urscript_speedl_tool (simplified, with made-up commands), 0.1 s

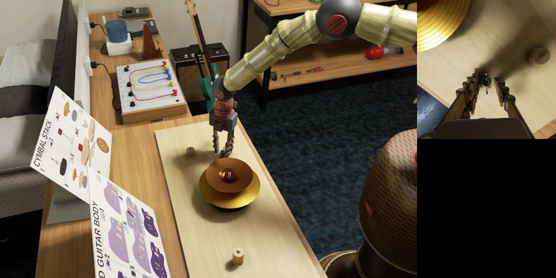R 38 887 956, -1 100 0, -89 -1 46, 36. Base. Camera 921, -1 66 75, 100 2 0

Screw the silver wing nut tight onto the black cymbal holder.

speedl(in_tool([0.000, 0.000, 0.000, 0.00, 0.00, 0.00]), a=5)
rq_move(255)
set_base([0.000, 0.000, 0.00])
